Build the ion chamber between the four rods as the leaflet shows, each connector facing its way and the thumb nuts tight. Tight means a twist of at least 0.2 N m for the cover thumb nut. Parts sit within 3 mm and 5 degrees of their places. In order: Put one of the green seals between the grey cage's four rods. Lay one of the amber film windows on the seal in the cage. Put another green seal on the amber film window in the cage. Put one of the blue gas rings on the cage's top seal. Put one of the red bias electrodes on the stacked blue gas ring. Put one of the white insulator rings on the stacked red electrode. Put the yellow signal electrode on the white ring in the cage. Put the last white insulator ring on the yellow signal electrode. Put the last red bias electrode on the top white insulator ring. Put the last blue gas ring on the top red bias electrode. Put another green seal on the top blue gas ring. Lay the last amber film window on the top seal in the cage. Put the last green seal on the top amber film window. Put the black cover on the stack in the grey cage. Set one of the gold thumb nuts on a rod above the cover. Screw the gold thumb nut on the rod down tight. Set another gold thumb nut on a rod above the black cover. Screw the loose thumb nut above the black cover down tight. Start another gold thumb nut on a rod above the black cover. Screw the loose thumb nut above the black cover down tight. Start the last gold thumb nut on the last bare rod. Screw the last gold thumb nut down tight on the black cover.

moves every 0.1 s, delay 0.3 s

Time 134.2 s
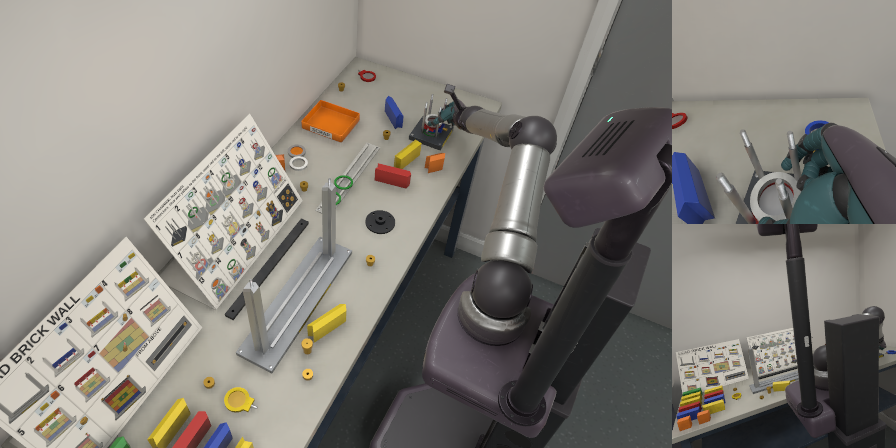C550 R578798610442571540558502581034t515514625i515580625m506544574r490540566l479539559e605716491

R501452498e506478488
R499451497
R494446491
R485442482
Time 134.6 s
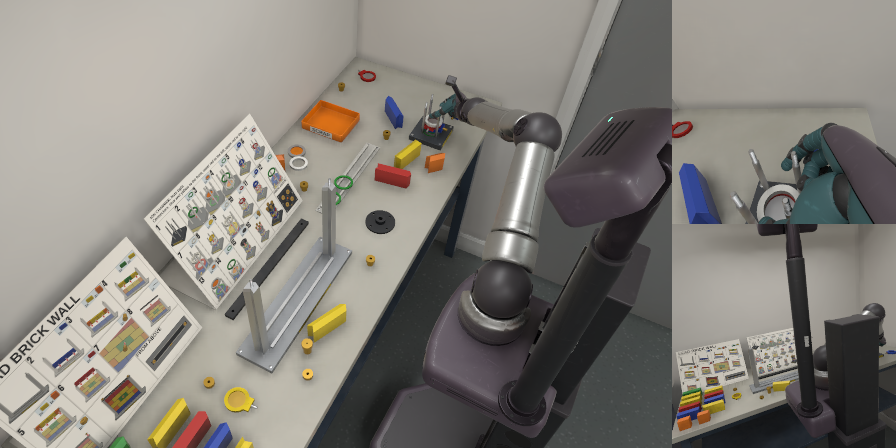C550 R578788610442571540558501581033t515514625i515580625m506544574r490540566l479539559e606711488

R476443470500499500500
R467448459
R461456452
R458462448500499500500
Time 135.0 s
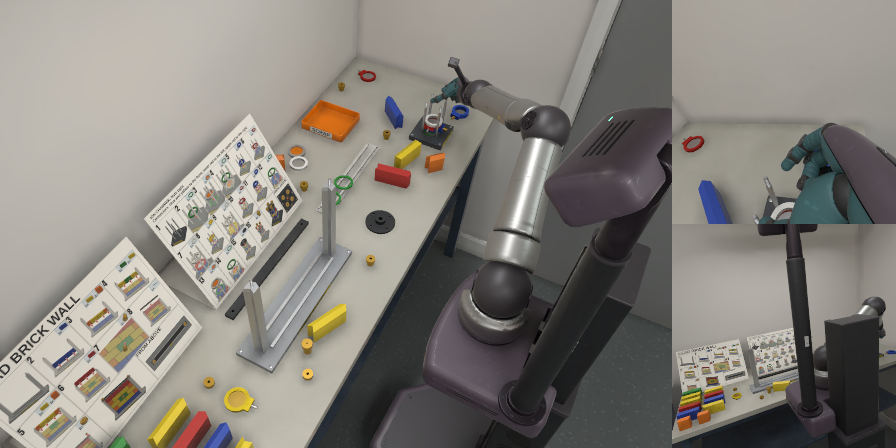C550 R576773608442571541558501581033t515514625i515580625m506544574r490540566l479539559e607702483

R456467445
R455471444e455455455
R454473443500499500500e453460453
R454475443e454465451
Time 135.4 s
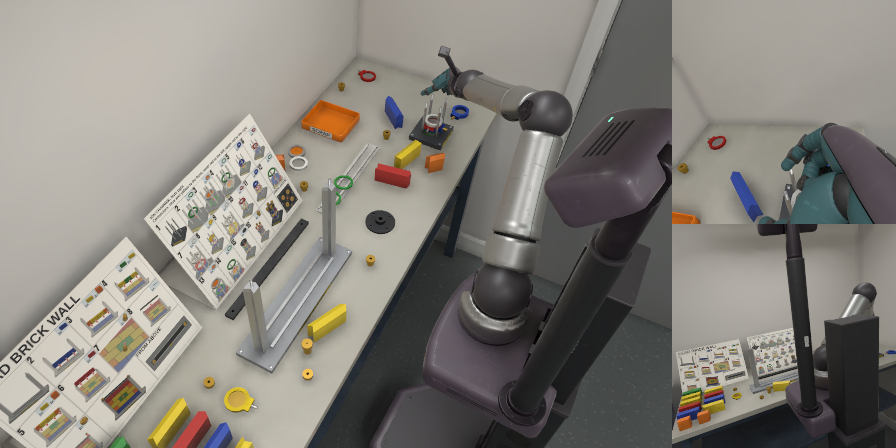C550 R565758595442571540558501582033t515514625i515580625m506544574r490540566l479539559e598685473

R454475442e458469449
R454476442500499500500e462474447
R453476442e467478447
R453476442e473482447
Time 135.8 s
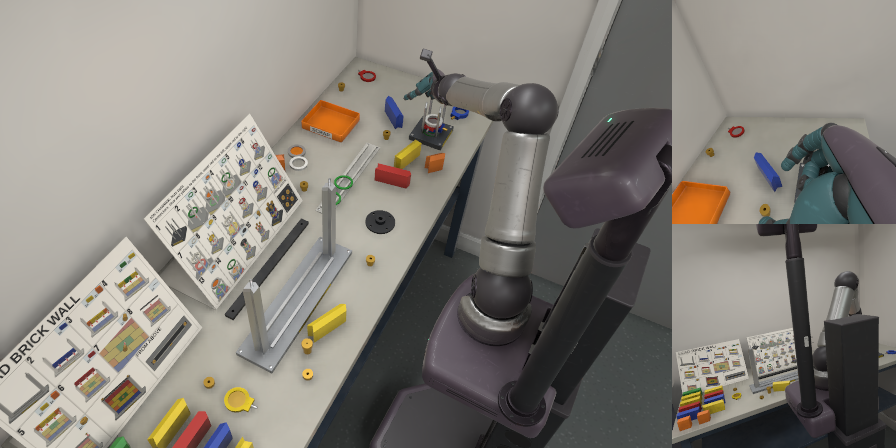C550 R550749578442571540557500582033t515514625i515580625m506544574r490540566l479539559e583671459

R453476442e481484448
R454477442499499500500e489487450
R454477442
R454477443
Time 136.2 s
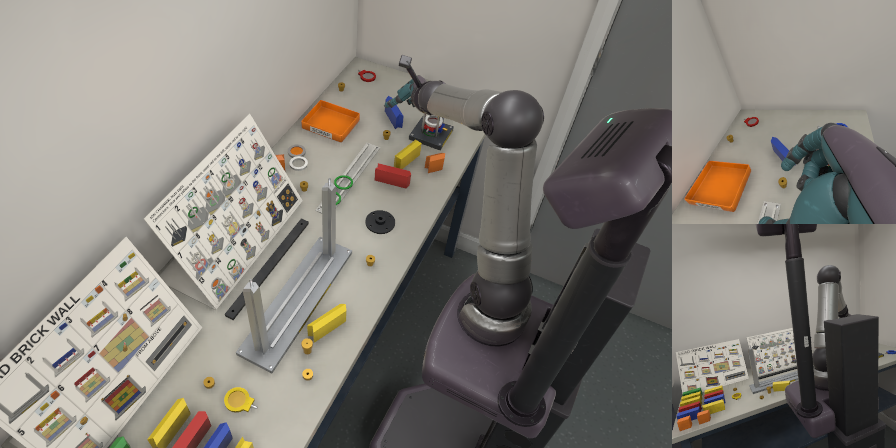C550 R535742561442571540556500583033t515514625i515580625m506544574r490540566l479539559e571664442

R454478443500499500500
R454478443
R453479443
R453479443500499500500
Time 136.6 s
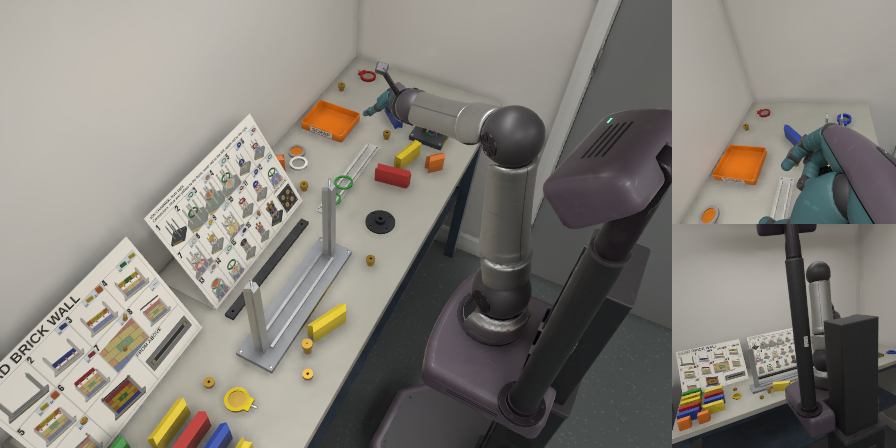C550 R520735543441571539556501583033t515514625i515580625m506544574r490540566l479539559e569660427

R453483442500498500500
R456487443
R469492457
R482495475
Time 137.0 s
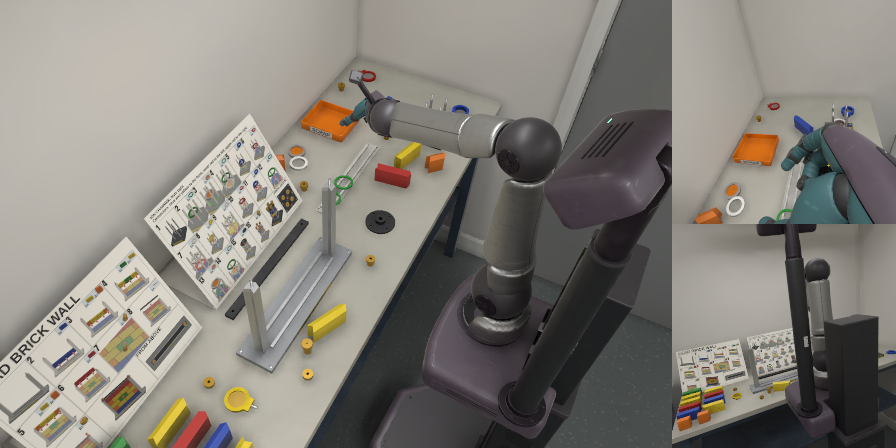C550 R505728526441571539555501583033t515514625i515580625m506544574r490540566l479539559e573659419

hold
hold
hold
hold
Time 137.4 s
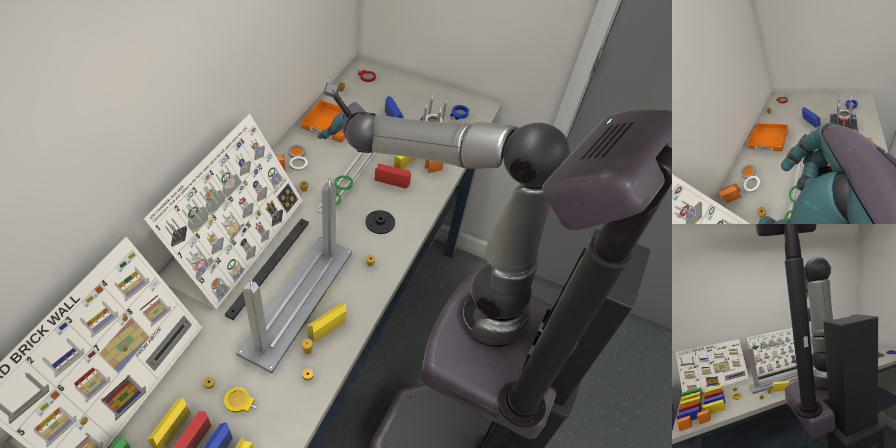C550 R494725512441571538554500584033t515514625i515580625m506544574r490540566l479539559e575658416

hold
hold
R502500501
hold
R503501501
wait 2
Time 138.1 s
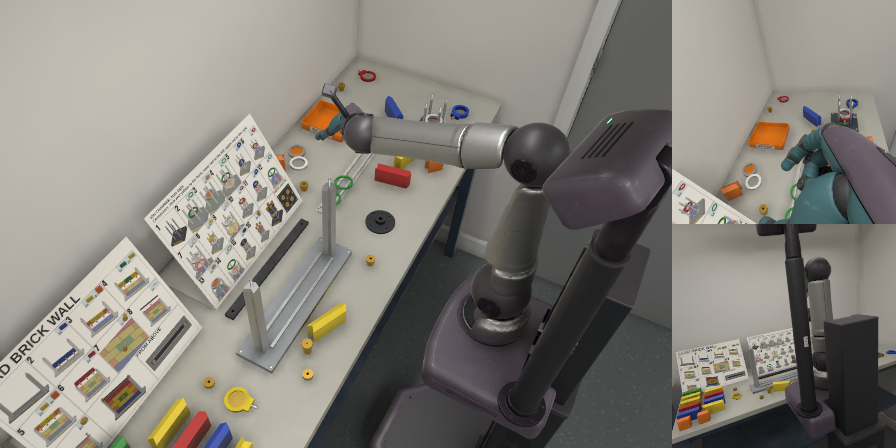C550 R493725511441571538554501584033t515514625i515580625m506544574r490540566l479539559e575658416

hold
R491499479
R481499458
R473499439
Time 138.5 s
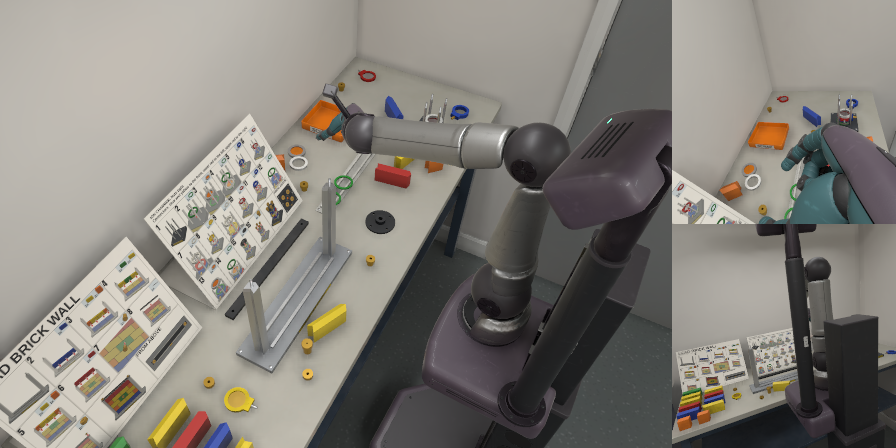C550 R493725511441571538554501584033t515514625i515580625m506544574r490540566l479539559e575658416

R472499432500499500500
R472500430
R473500429
R474500428500499500500
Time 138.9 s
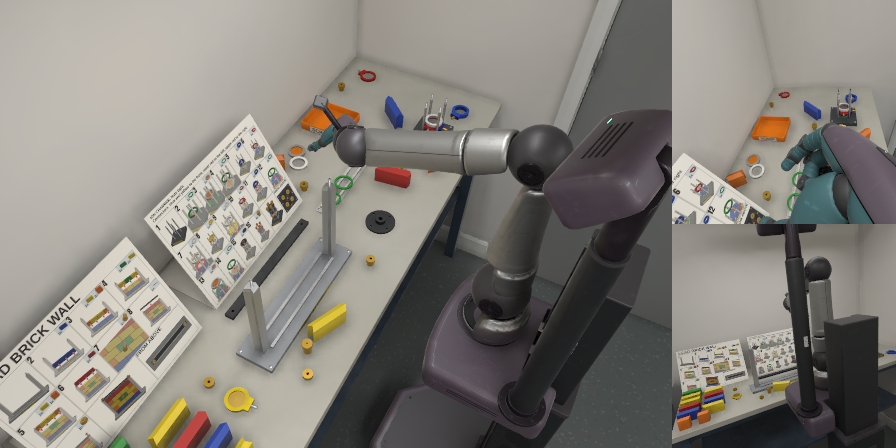C550 R488725499441571538554501584033t515514625i515580625m506544574r490540566l479539559e576658415

R474500428
R474499428
R474499428500499500500
R474499428
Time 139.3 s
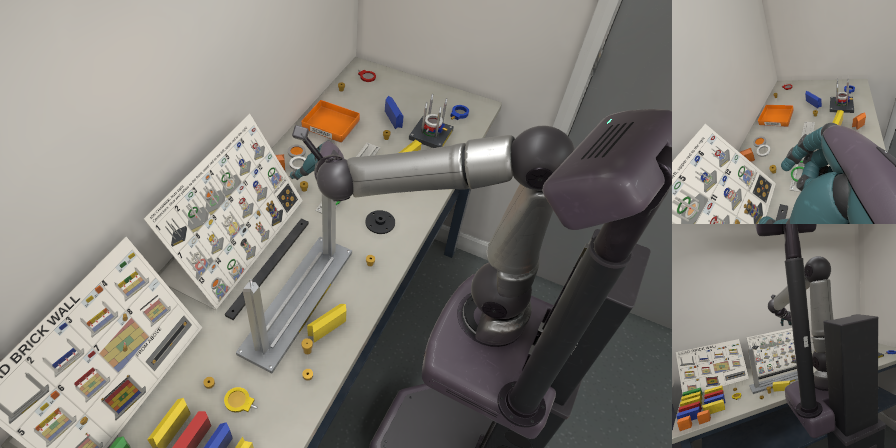C550 R479725478440571537553500585033t515514625i515580625m506544574r490540566l479539559e576658414

R474500428
R474500428500499500500
R474500428
R475500428
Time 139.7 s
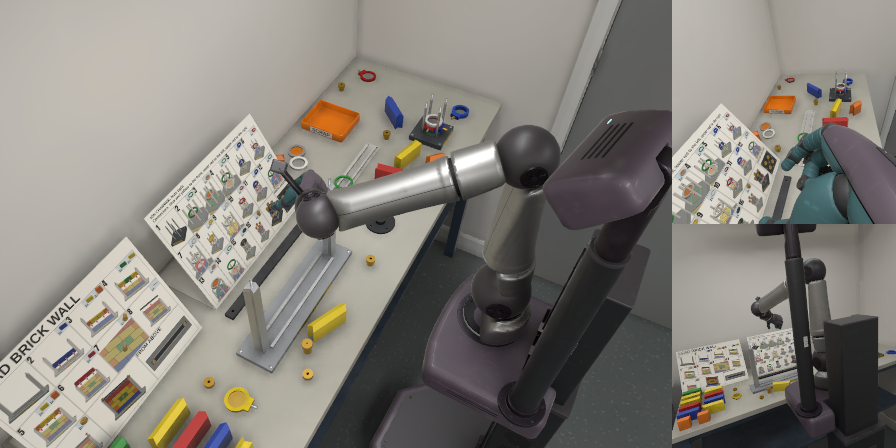C550 R470725455440571537553500585033t515514625i515580625m506544574r490540566l479539559e571659415

R475501428500499501500
R475503428
R475507429
R475514431500499500500
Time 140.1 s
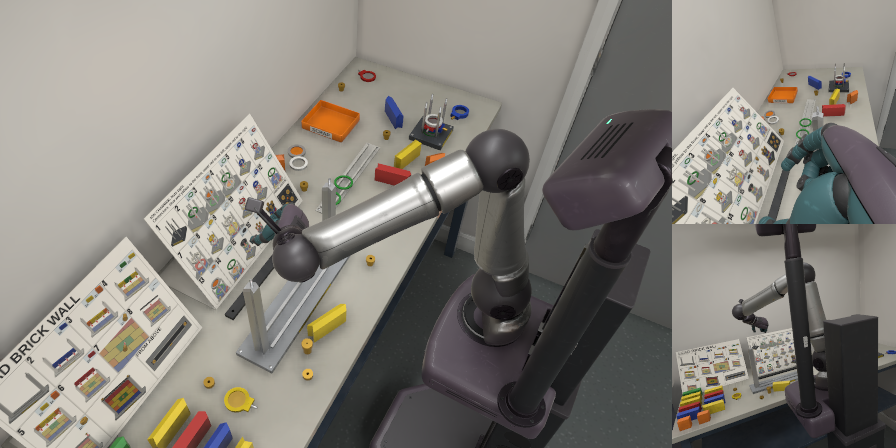C550 R461725433440571537552500585033t515514625i515580625m506544574r490540566l479539559e559660415

R476521433
R478532437500498500500
R480542442
R484552451
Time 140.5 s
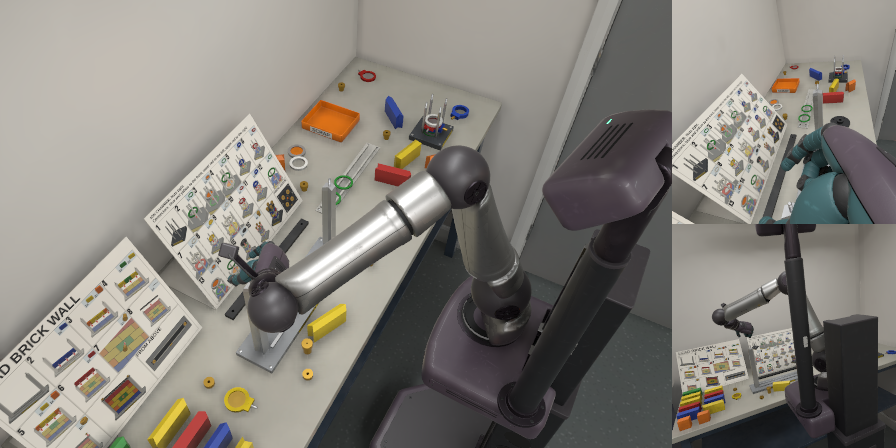C550 R452728411440571537552500586033t515514625i515580625m506544574r490540566l479539559e544665411

R487560460
R491567471
R494571479
R497574488500499501500
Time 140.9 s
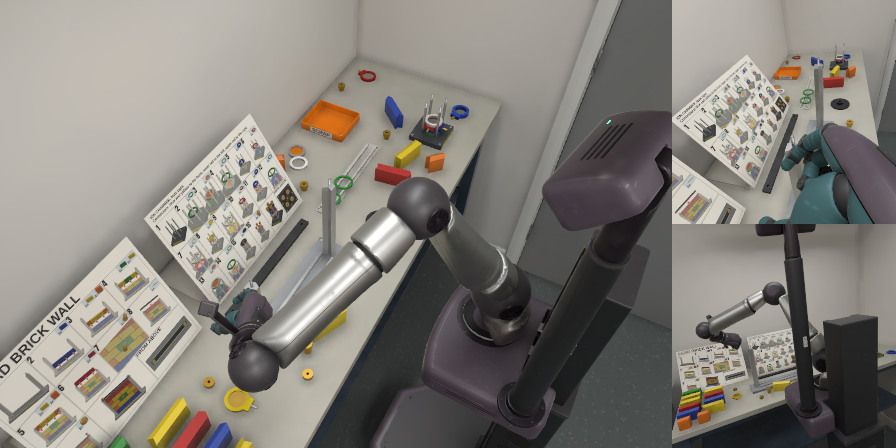C550 R445741393439571536551500586033t515514625i515580625m506544574r490540566l479539559e529674403

R499575493
R501576497500498500500e475534484
R502576499
R502572500
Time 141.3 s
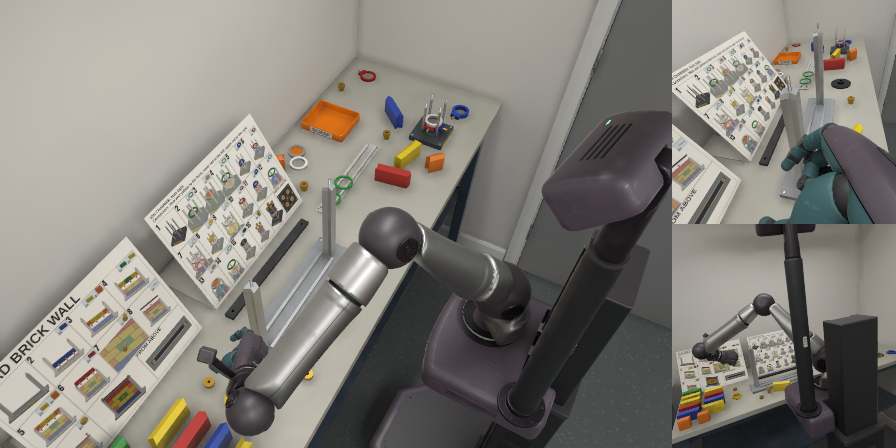C550 R442763387439571536550500586033t515514625i515580625m506544574r490540566l479539559e518685397

R502567500
R502556501
R502544501
R502528500
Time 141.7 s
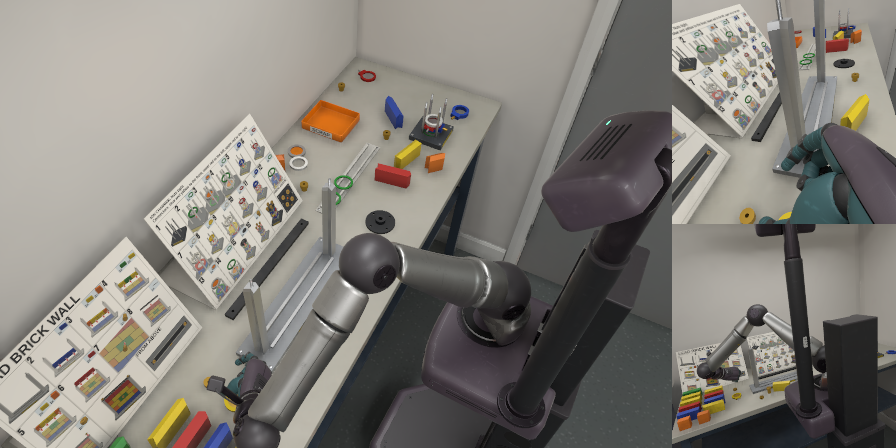C550 R442786386438571535549499587033t515514625i515580625m506544574r490540566l479539559e510695392

R502514500
hold
hold
hold
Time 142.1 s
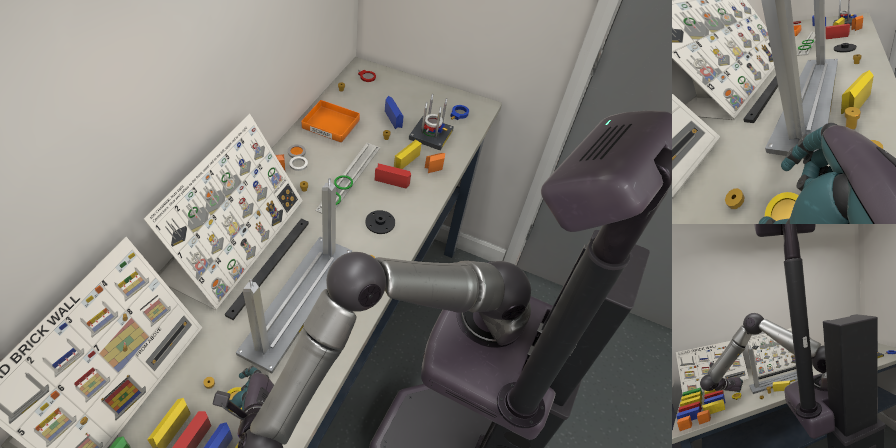C550 R442800386438571535549499587033t515514625i515580625m506544574r490540566l479539559e505705389

hold
R502507500
R503516500499499500500
R503523500
R503526500
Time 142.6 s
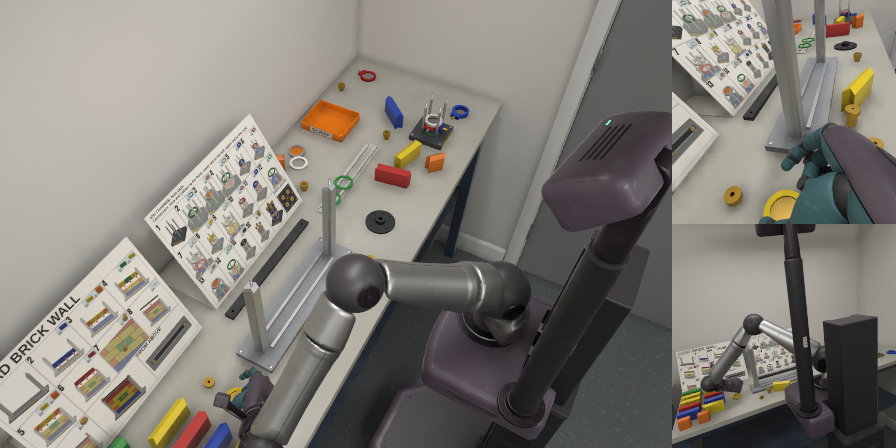C550 R443801386438571535549500587033t515514625i515580625m506544574r490540566l479539559e505705389

R503524500500499500500
R502520500
R502513500
hold
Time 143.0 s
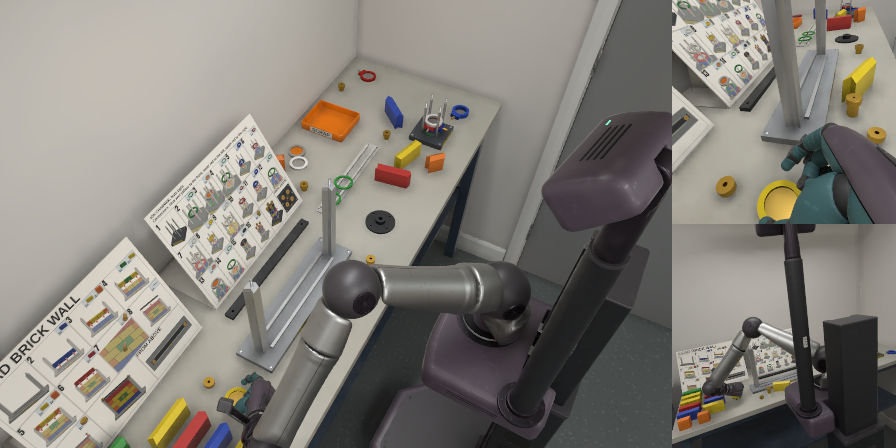C550 R443808386438571534548500588033t515514625i515580625m506544574r490540566l479539559e503709389

hold
Rt500505500i500495500
hold
Rt500505500i500495500
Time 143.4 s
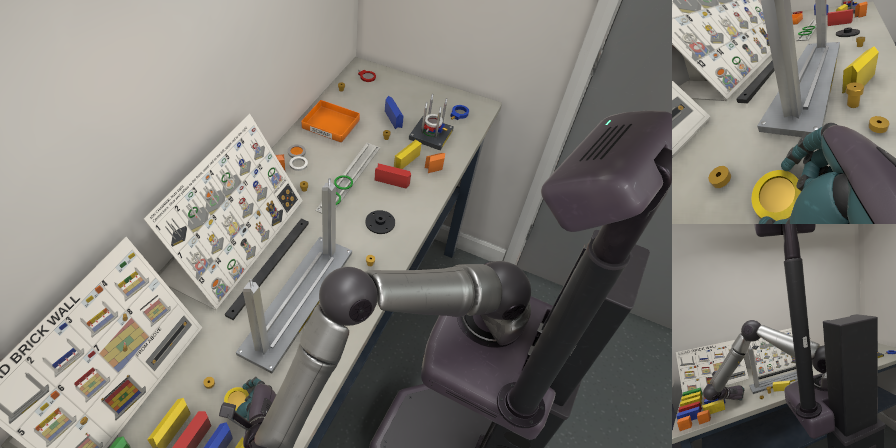C550 R443812386438571534548500588033t515514625i515580625m506544574r490540566l479539559e502712387

Rt500499500i500496500
Ri500496500
Ri499496500
Ri499496500
Ri500495500
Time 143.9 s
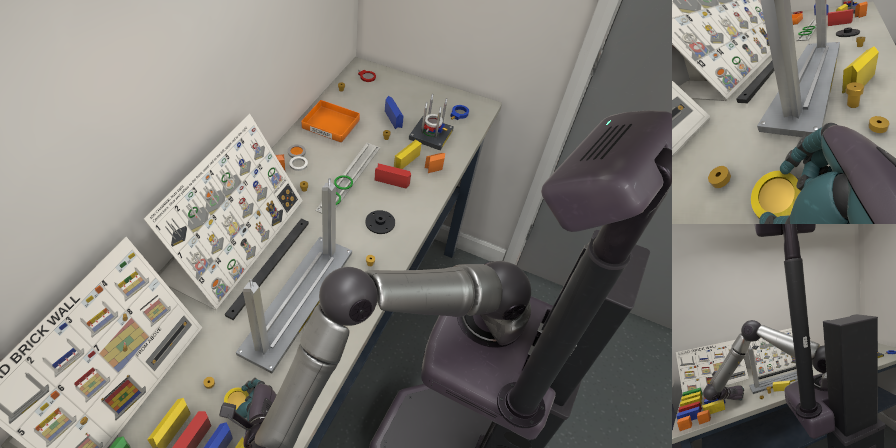C550 R443812386438571534548500588028t516517625i515574625m506544574r490540566l479539559e502712387

Rt500507499i501495499
Rt501519497i502484496m500500497r500500498l500500498
Rt501529492i503474491r500500497
Rt502531491i504471490m500500497r500500497l501500497
Rm500500497r500500497
Rm500500497r500500497l501501498
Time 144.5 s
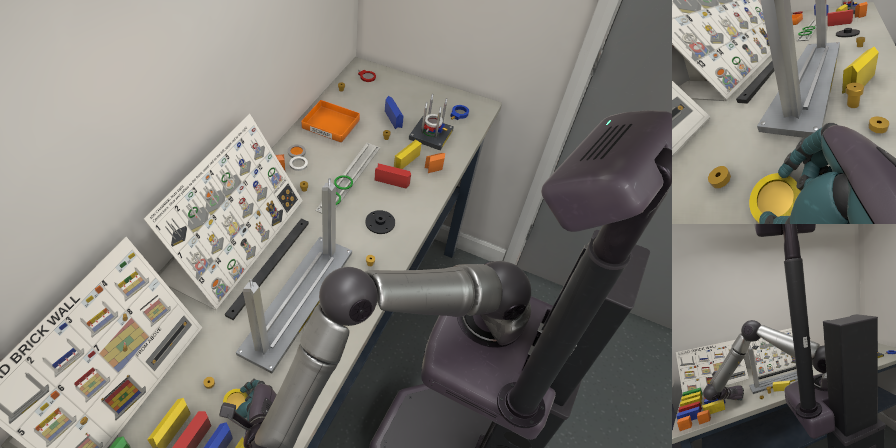C550 R443812386438571534548500588025t516518624i516571625m506544573r490540565l479539559e502712387

Ri501471489m500500497r500500497l500500498
Rm500500497r500500497l500500498
hold
Rm500500497r500501497l500501498
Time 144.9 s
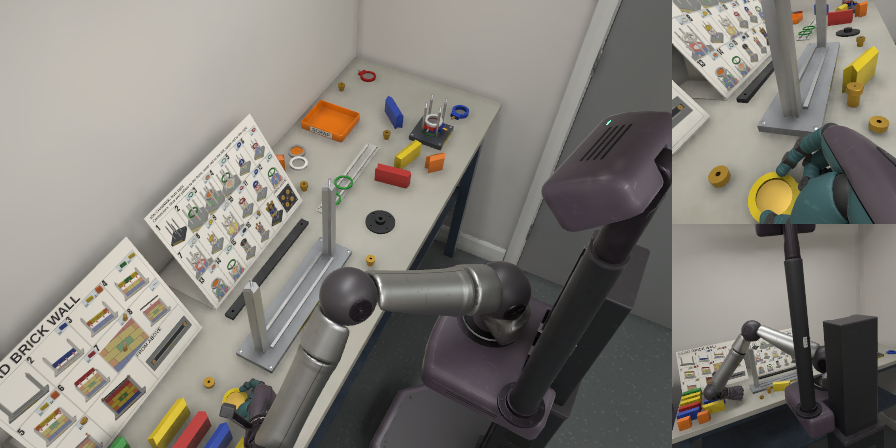C550 R443812386438571533548500588024t516519624i519571626m506544569r490540562l479540556e502712387

hold
R501498500m500500497l500501498
R501488500
R502474500m500501499r499501499l500501499
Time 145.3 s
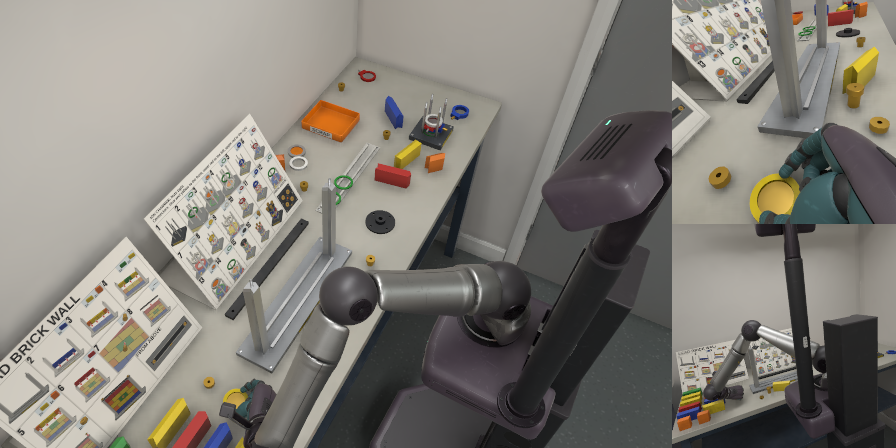C550 R443812386438571534548500588024t516519625i515570625m507544565r490541558l479540553e502712387

R503455500t501528492i504475491m500501499l500501499
R505441499t500519496i503483495
R511433496t500513497i503488497r500501499
R517429492
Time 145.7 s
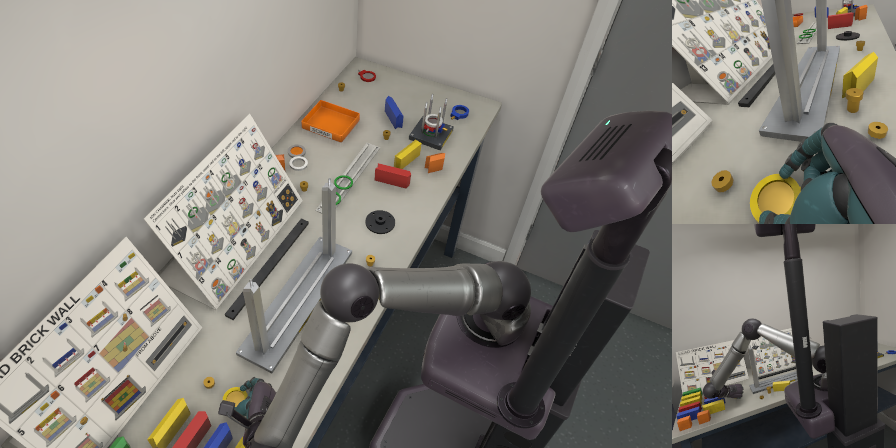C550 R443808386438571534548500588024t516519625i514570625m507545563r490541557l478541551e503711388

R528432487r500501499
R537438481t500515497i501486496r500501500e533458500
R546452477t500518496i501482495
R550465475t501521495i502479494
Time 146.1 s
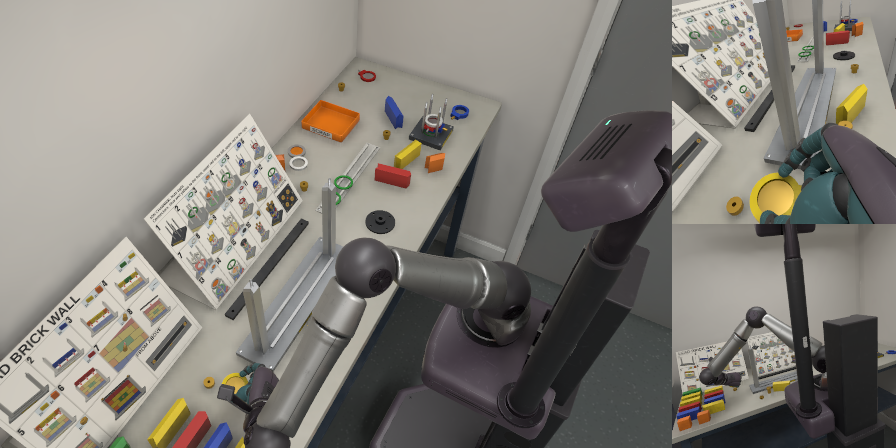C550 R446788384438571533547500588025t516519624i516571625m507545562r490542556l478542551e509698391

R546479477t502524494i503476493
R538488481t502528493i504474492
R526494488t502530491i504471489
Rt502523494i503478493
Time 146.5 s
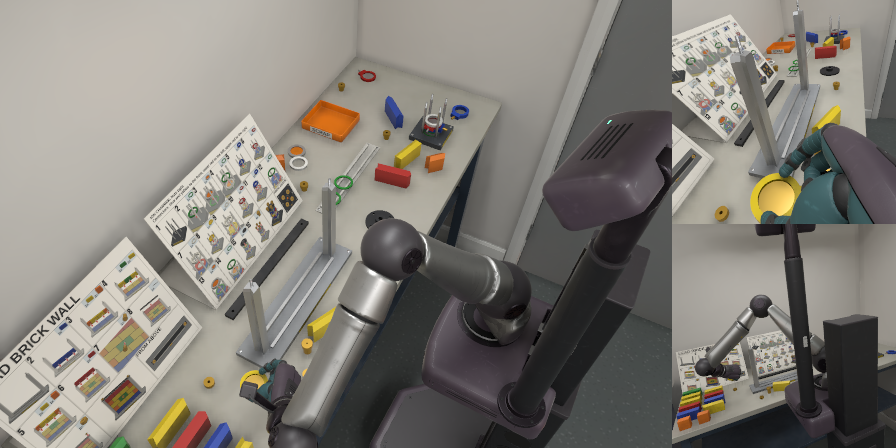C550 R460773377438571533547500588025t515519624i515571625m507545562r490543556l478542551e519686391

Rt501514498i502486497
Rt501513498i502487497
hold
hold
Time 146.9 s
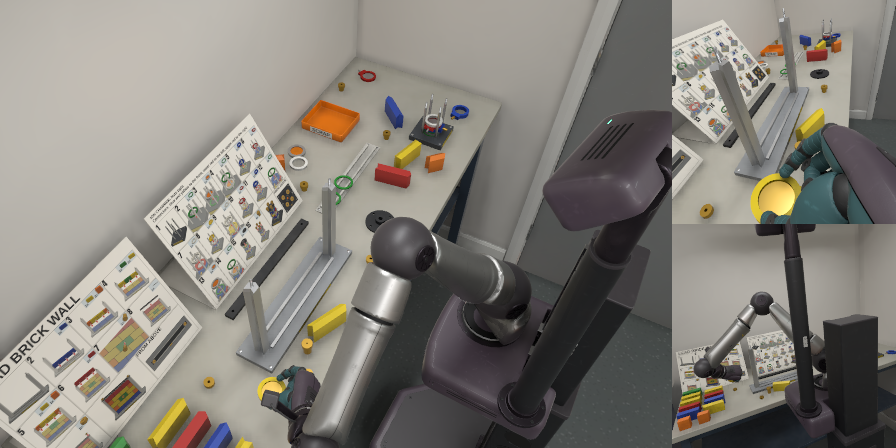C550 R467771373438571533547500588025t515519624i515571625m507545562r490543556l478542551e523683390

B500498500
B500493500
B501484500
B501475500
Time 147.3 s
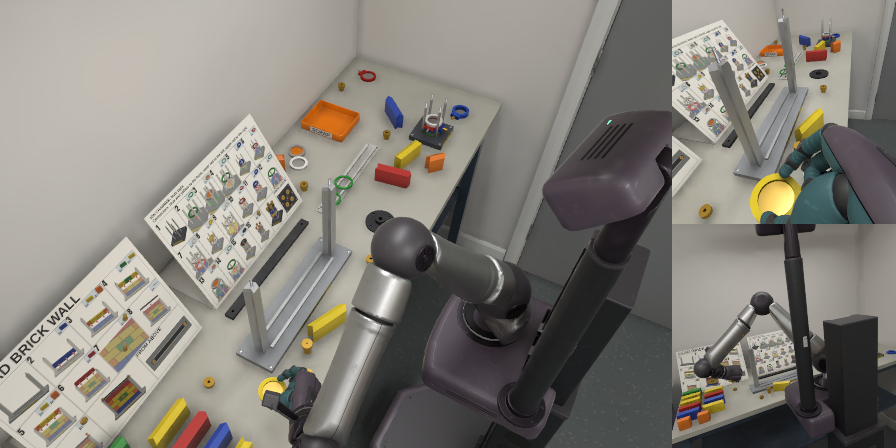C550 R467771373438571534548500588025t515519624i515571625m507545562r490543556l478542551e523683390

B501466500
B501459500
B502452500
B502446500
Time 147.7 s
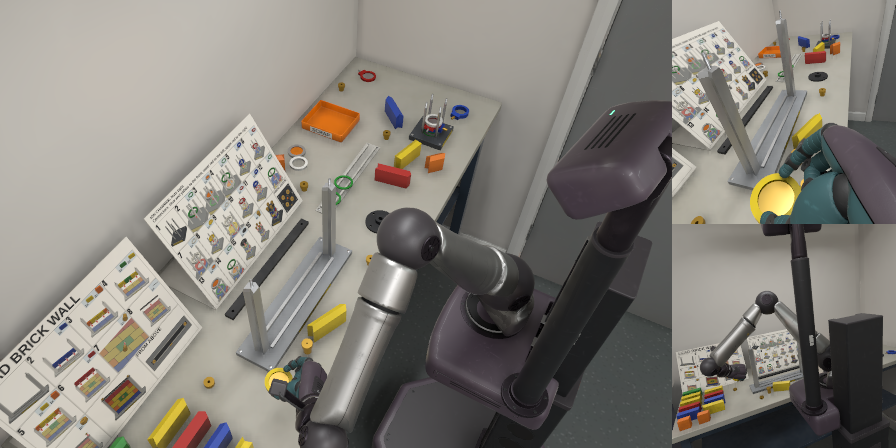C550 R471771380438571534548500588025t515519624i515571625m507545562r490543556l478542551e526682395

B502441500
B502437500
B502433500
B502430500
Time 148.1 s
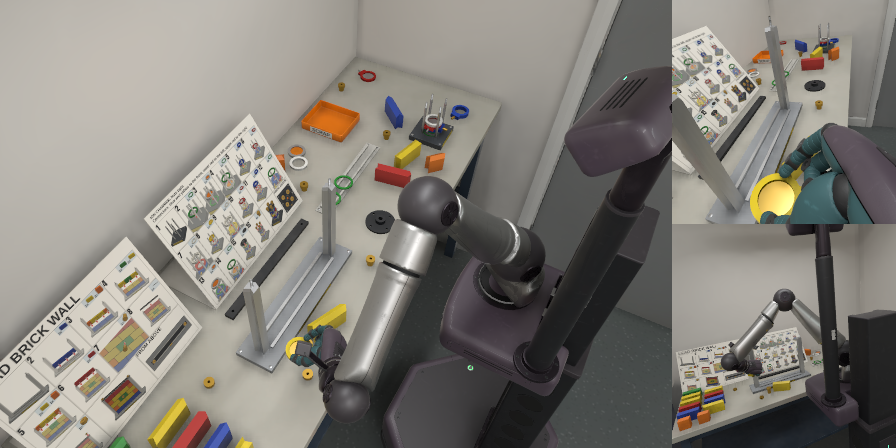C550 R481771398438571534548500588025t515519624i515571625m507545562r490543556l478542551e535682412

B502428500
B502428500
B502428500
B502430500
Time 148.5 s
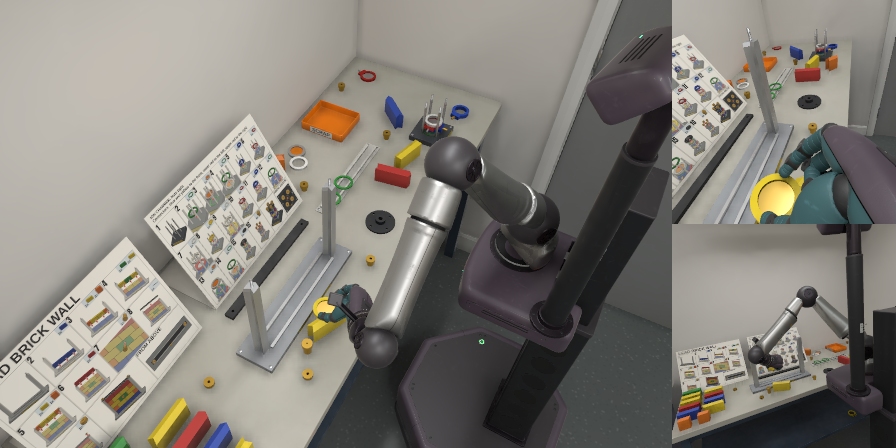C550 R495771423438571534548500588025t515519624i515571625m507545562r490543556l478542551e549682437

B502432500
B502436500
B502441500
B502446500
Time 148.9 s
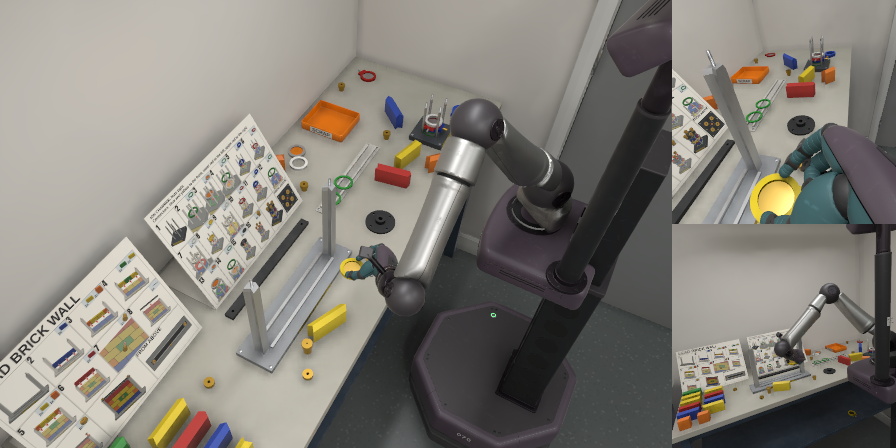C550 R510771450438571534548500588025t515519624i515571625m507545562r490543556l478542551e564683463

B502452500
B502459500
B501467500
B501475500
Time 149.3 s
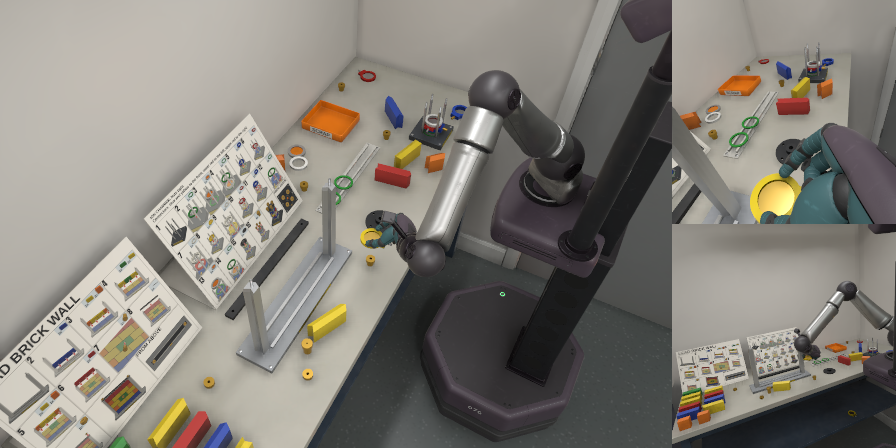C550 R522771471438571534548500588025t515519624i515571625m507545562r490543556l478542551e576683486

B500483500
B500492500
hold
hold
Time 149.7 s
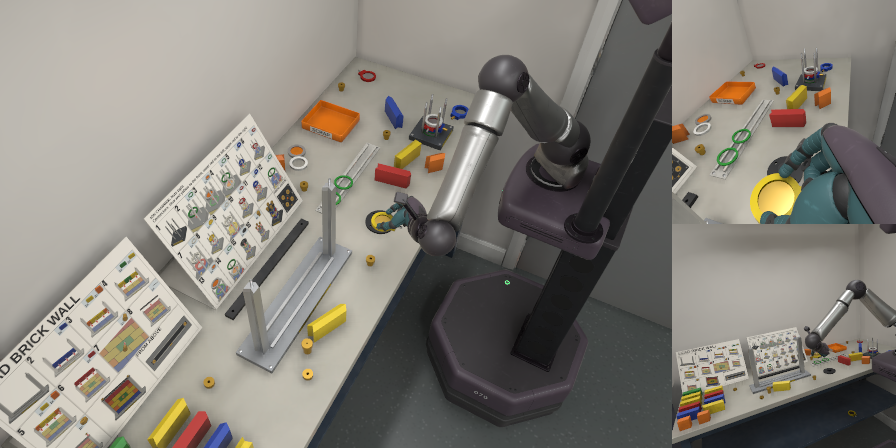C550 R528771483438571533548500588025t515519624i515571625m507545562r490543556l478542551e583683499

hold
hold
hold
hold
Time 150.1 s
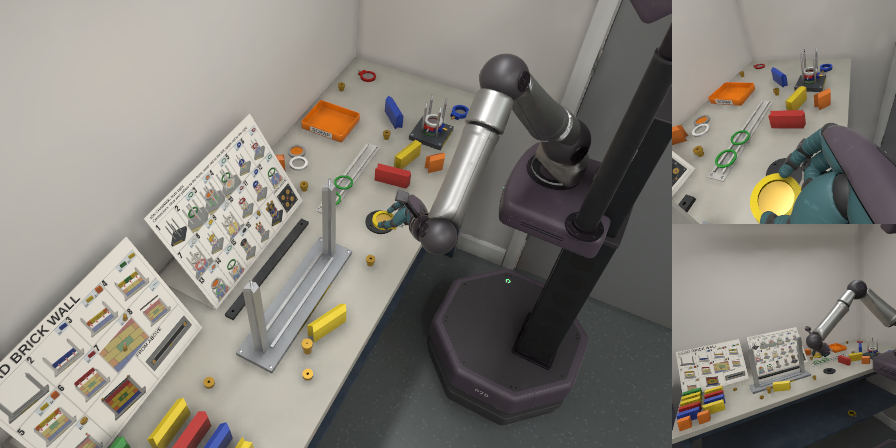C550 R529771484438571534548500588025t515519624i515571625m507545562r490543556l478542551e584683500

R505499512
R510499525499501501500
R516498542
R521498554498502501500
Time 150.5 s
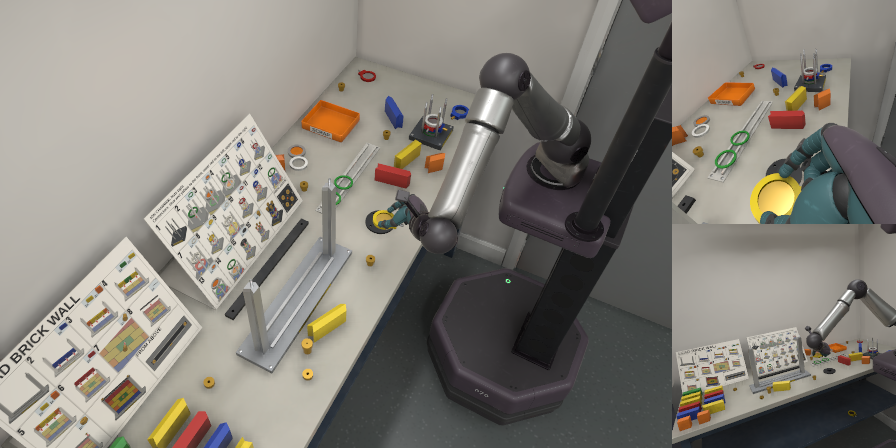C550 R529771484438571534548500588025t515519624i515571625m507545562r490543556l478542551e584683500

R524498562498502501500
R526499567497502501500t501515497i502486497
R527499570497502501500t501518496i502483495
R528499571497502501500t502522495i503480494
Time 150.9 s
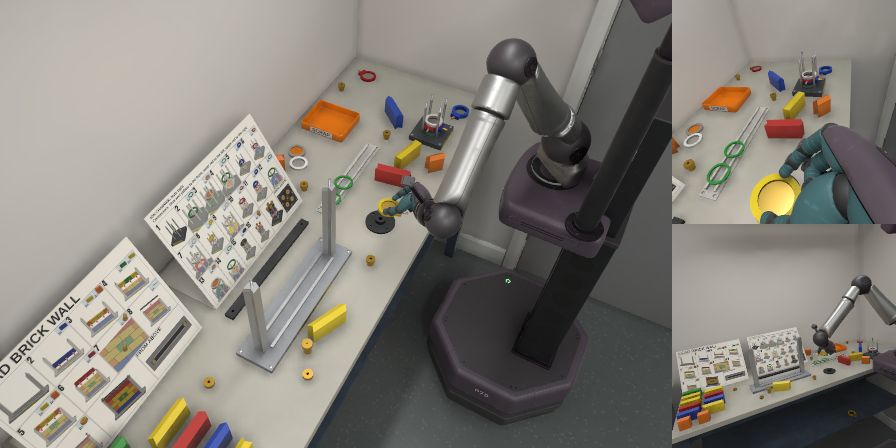C550 R533771496438571533549502587025t515519624i515571625m507545562r490543556l478542551e588678506

R528498571498502501500t502525494i504477493
R528498571498502501500t502528492i504474491
R528498571498503501500t502531491i503471490
R528498571498503501500t502527492i502474491
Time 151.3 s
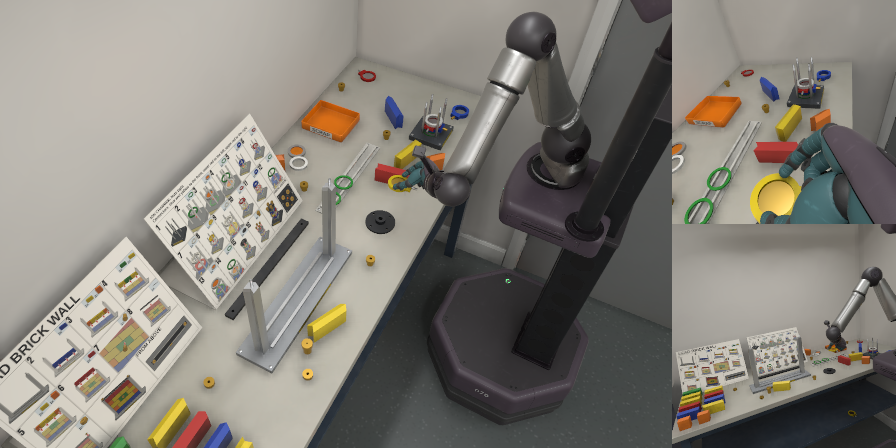C550 R541771517437571532550505586025t515519624i515571625m507545562r490543556l478542551e598669517

R529499571498503501500t503529491i504472490
R529499571498502501500t503531491i505471490
R528499571498502502500
R528498571498502502500
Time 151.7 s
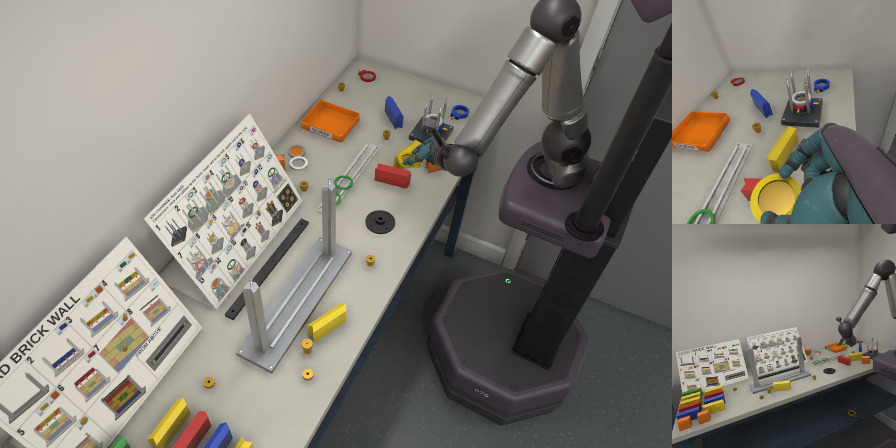C550 R550770539437571532552508585024t515519624i515571625m507545562r490543556l478542551e611663524

R528498571498502502500
R529498571497502501500
R529499571497502501500
R528500571498503501500
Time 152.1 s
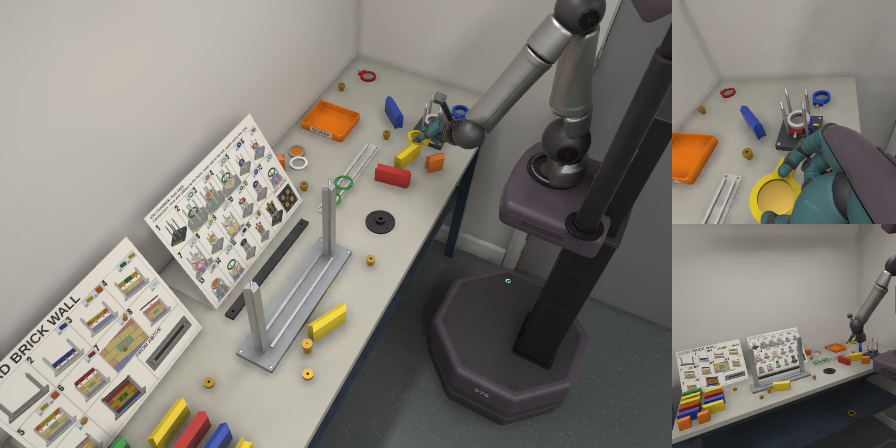C550 R558770561436570532553511584024t515519624i517571625m507545562r490543556l478542551e623660527

R528501571498503502500
R527502570
R526503567498502501500
R524505561498502501500
